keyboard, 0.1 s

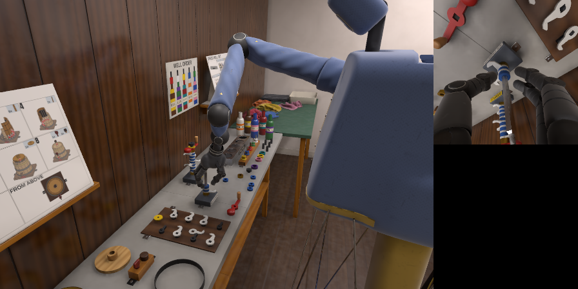R -50 624 1130, -22 94 26, -93 -12 -34, 33, tips 0 -29 177, 15 27 178, -15 27 178. Base. Camera 736, 0 36 93, 100 1 0

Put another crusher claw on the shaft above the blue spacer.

> a3 s17 k2 e2 l2
